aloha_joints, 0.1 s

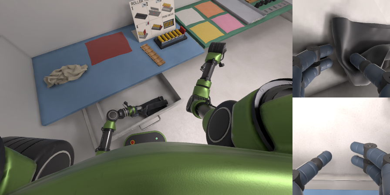R joints 30 25 89 -21 -80 -150, 565 -546 863, 0 0 -100, -45 89 0, 28, tips 0 -23 146, 12 22 147, -12 22 147. L joints -13 -25 109 70 -58 96, 346 12 717, 17 -47 -87, 30 -82 50, 25, tips 0 22 146, 12 -20 146, -12 -20 147. Torso joints 561. Base. Head -9 66. Camera 92 -10 1544, 40 -6 -91, -15 -99 0
[-0.221, -0.439, 1.909, 1.218, -1.005, 1.678, 0.20, 0.000, 0.022, 0.146, 0.012, -0.020, 0.146, -0.012, -0.020, 0.147, 0.525, 0.442, 1.555, -0.361, -1.396, -2.611, 0.22, 0.000, -0.023, 0.146, 0.012, 0.022, 0.147, -0.012, 0.022, 0.147, 0.561, 0.000, 0.000, 0.000, -0.149, 1.149]

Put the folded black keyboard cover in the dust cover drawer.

[-0.200, -0.446, 1.915, 1.221, -1.024, 1.669, 0.26, 0.000, 0.026, 0.146, 0.012, -0.025, 0.146, -0.012, -0.025, 0.147, 0.525, 0.442, 1.555, -0.361, -1.396, -2.611, 0.22, 0.000, -0.023, 0.146, 0.012, 0.022, 0.147, -0.012, 0.022, 0.147, 0.561, 0.000, 0.000, 0.000, -0.149, 1.149]
